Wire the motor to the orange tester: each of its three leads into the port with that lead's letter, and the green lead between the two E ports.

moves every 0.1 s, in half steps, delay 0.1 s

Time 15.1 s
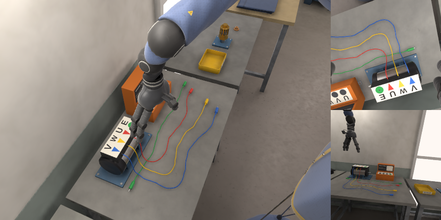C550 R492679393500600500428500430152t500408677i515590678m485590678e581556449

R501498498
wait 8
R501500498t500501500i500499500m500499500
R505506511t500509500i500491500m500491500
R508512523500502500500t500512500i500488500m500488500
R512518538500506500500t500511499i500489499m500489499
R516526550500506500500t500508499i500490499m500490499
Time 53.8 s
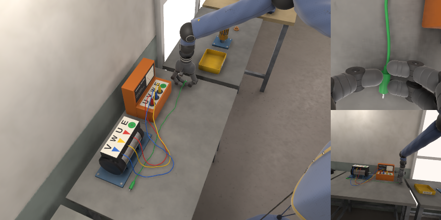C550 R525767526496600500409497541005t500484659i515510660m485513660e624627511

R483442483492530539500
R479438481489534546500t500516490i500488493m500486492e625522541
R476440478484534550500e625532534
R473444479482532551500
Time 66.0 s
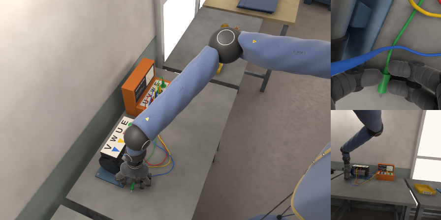C550 R465769377486599501599514497006t500483659i515512659m485513660e553632436

R538448485502492504500t500507496i500496498m500493496e513482534
R564442479503490502500t500508496i500496498e523494551
R590440480504488505500i500495497m500492496
R607442487507486507500t500509495
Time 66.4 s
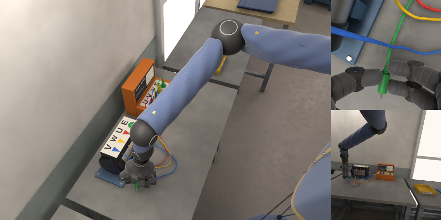C550 R475758373484599501599516504006t500484659i515511660m485513660e558627446

R615444500508484510500i500494497m500491496
R615450514509484511500t500510495
R610450538512484514500t500510494m500490495
R598452559516482516500t500511494
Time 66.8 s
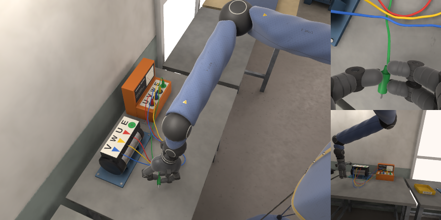C550 R499746375474596505595525517005t500484659i515511660m485513660e566615460

R582454577516480519500t500511493i500493496e554440565
R569456590518480520500e562438568
R557456599522480521500t500512492i500492495m500489494
R544458601524480522500
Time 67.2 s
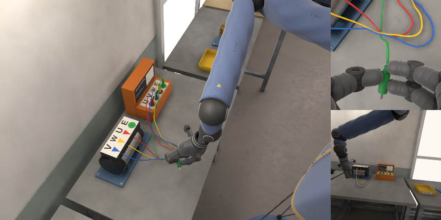C550 R514738390460591511588535532005t500484659i515511660m485513660e575605471

R530462604529478525500
R514464602532478527500t500513492i500491495m500488494
R492464595535478530500e556488549
R469464583540478533500t500514491m500487493e542498537
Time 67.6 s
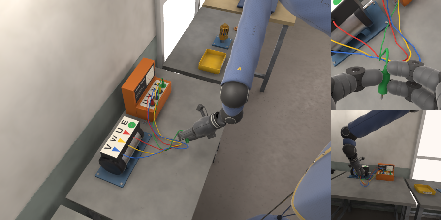C550 R520728416439576522571542556005t500484659i515510660m485513660e593596487

R443470557543480533500e511510512
R421476532546482532500t500515490i500490494m500486493e479512485
R414482508541486529500e451500456
R411488494536490525500e436498438
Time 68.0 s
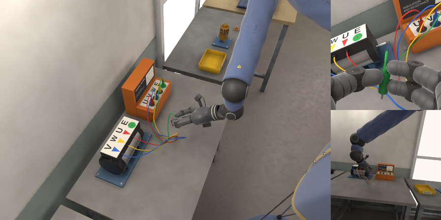C550 R509722428422554530554536576005t500484659i515510660m485513660e593597487

R409490487536492525500t500516489i500489493m500485492e422490413
R401492484537492524500e403488388
R394496484539494525500e403496373
R390500486539496525500t500517488i500488492m500484491e410520378
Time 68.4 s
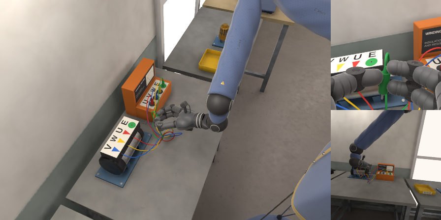C550 R489719428412530537543521588005t500484659i515510660m485513660e577597471

R400502493538498522500
R419502497532498517500t500518488i500487492
R442502499521500512500t500519487i500485491m500483490
R471498497510500507500
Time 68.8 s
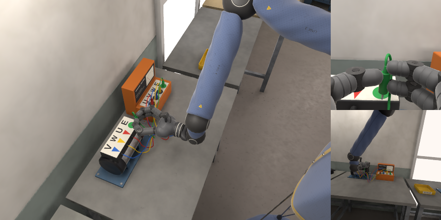C550 R467719428408505539539503592004t500485659i515510660m485513660e561602449

Rt500520486m500482490
hold
Rt500521486i500484490m500481490
hold
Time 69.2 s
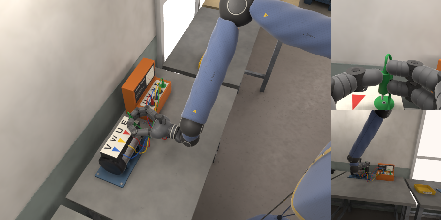C550 R464719428408501539539500592004t500485659i515510660m485513660e559604445

Rt500522485i500483489m500480489
hold
R500500497t500523484i500482488m500479488
hold
Rt500524483
hold
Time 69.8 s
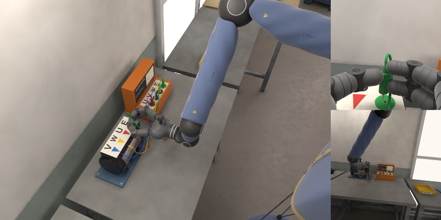C550 R463719428408501539539500592004t500485659i515510661m485513661e559604445

Rt500525482i500481487m500478487
hold
hold
hold
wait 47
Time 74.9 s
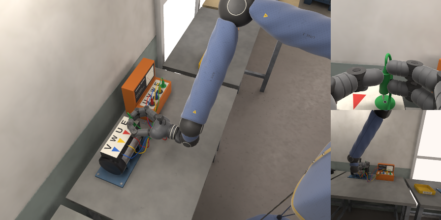C550 R463719428408501539539500592004t500485659i515510661m485513661e559604445

hold
hold
hold
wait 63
R505496506
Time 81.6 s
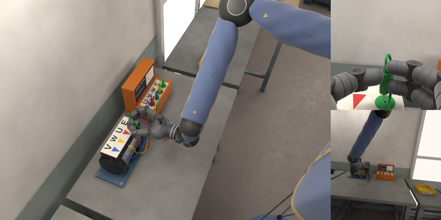C550 R463719428408501539539500592004t500485659i515510661m485513661e559604445

R508496516
R512498528
R515500535e490498483
R512498528502502501500e486514471
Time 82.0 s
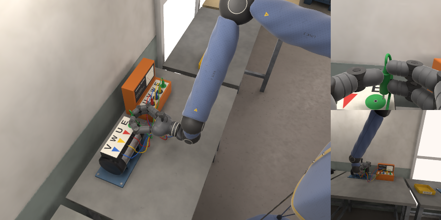C550 R465719432408501539539500592004t500485659i515510661m485513661e559602445

R507494515e482524470
Re488522482
hold
hold
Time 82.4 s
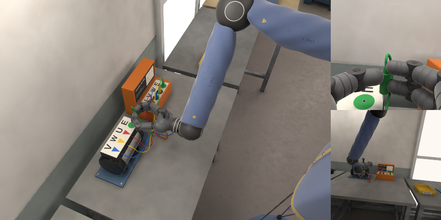C550 R466719435408500539539499592004t500485659i515510661m485513661e556605440

R502496501
hold
hold
hold
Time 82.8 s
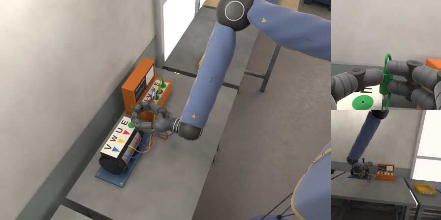C550 R466719436408500539539499592004t500485659i515510661m485513661e557606441

hold
hold
hold
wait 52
R498498489
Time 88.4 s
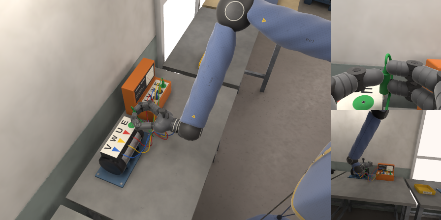C550 R466719436408500539539499592004t500485659i515510661m485513661e557606441

R494498481
R491498474
R490498473
R491498474
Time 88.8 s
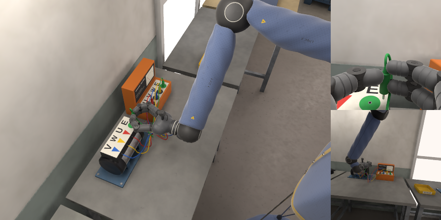C550 R465719432408500540540499592004t500485659i515510661m485513661e556608441

R495498479
R498498489
hold
hold
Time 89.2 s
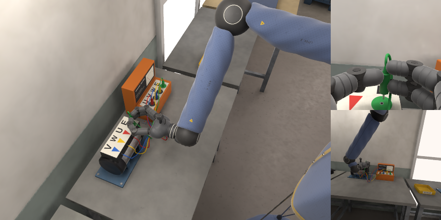C550 R463719429408500540540499592004t500485659i515510661m485513661e556610441

hold
hold
hold
R504496498
hold
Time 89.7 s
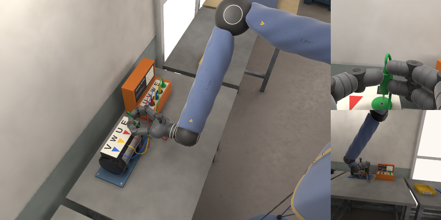C550 R463719429408500539539499592004t500485659i515510661m485513661e556609441

hold
hold
hold
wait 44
R499500494503500502500
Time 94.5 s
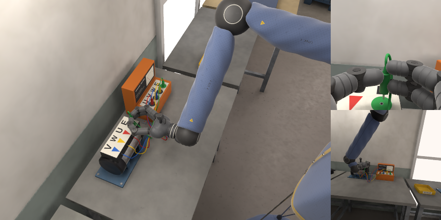C550 R463718429408500539539499592004t500485659i515510661m485513661e556609441

R500502493507500505500
R501506496
R501510498
R502510497
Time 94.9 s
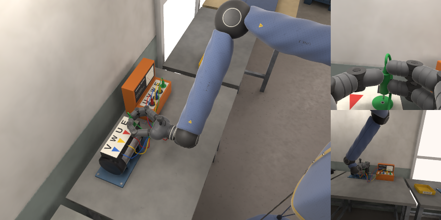C550 R463720428408497540540498592004t500485659i515510661m485513661e556614443

R502512497
R502516497
R502520497
R501524498
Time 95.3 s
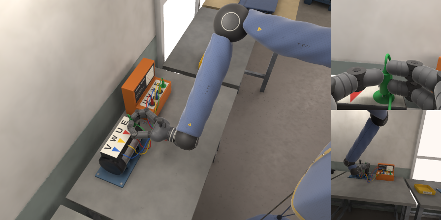C550 R463724428408497539539498592004t500485659i515510661m485513661e555617441

R501524498
R504518498
R504516498
hold
